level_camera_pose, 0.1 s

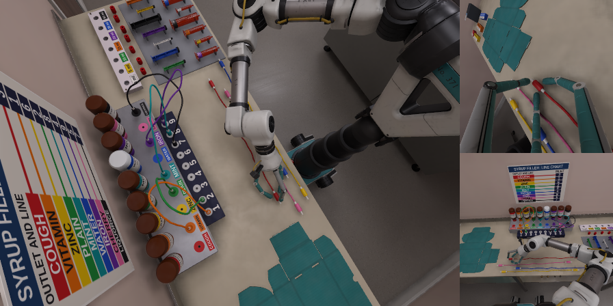R 218 764 56, 33 71 -62, -34 70 63, 32, tips 0 -23 200, 19 11 200, -19 11 200. Base. Camera 784, 6 96 26, 100 -7 0
R555691264533571438466570563032t500500500i500500500m500500500 B500500500

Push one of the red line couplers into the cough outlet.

R555693264533571438466570563032
